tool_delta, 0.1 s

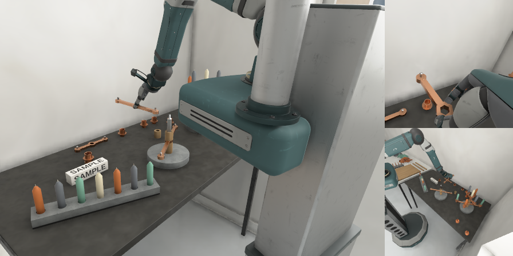R -216 375 1077, -49 87 -1, -2 0 100, 14, tips 15 27 124, 15 66 125, 7 45 63. Base. Camera 1342, 3 40 92, 100 -7 0

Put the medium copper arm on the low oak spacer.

R494484449499500503486t502520494i503480493m500500500 B500500500
